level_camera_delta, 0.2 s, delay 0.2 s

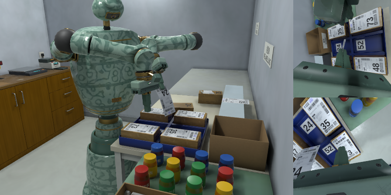R -4 313 854, 7 100 -6, -70 1 -72, 0. L 59 256 970, 25 82 -52, -61 55 58, 0. Base. Camera 475, -1 30 95, 100 2 0

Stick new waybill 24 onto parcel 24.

R500500500500500500501 L500500500 B508470621
